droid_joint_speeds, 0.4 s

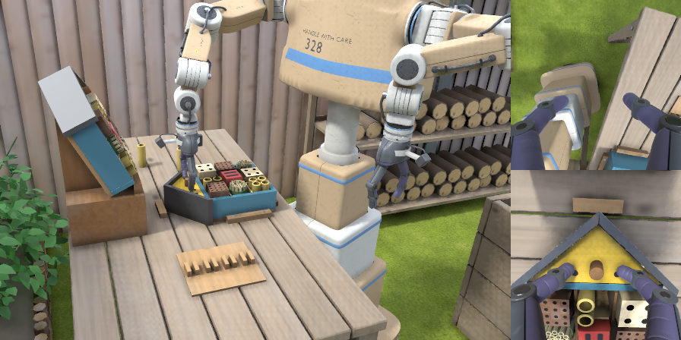R joints 85 7 -121 58 -60 11 -99, 463 -184 88, 0 -1 -100, -42 -91 0, 53, tips 0 -36 146, 0 34 146. L joints 104 54 -118 126 -72 -3 -29, 299 332 190, 0 -1 -100, 99 -15 0, 68, tips 0 42 146, 0 -42 146. Torso joints 613. Base. Camera 1210 781 715, -65 -62 -44, -70 71 4

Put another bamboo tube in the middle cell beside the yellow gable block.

[0.18, 0.57, 0.15, 0.57, -0.14, -0.16, 0.28, 0.57, 0.000, 0.000, 0.000, 0.000, 0.000, 0.000, 0.00, 0.00, 0.00, 0.00, 0.00, 0.00, 0.01, 0.46, 0.000, 0.000, 0.000, 0.000, 0.000, 0.000, 0.000, 0.000, 0.000, 0.000]
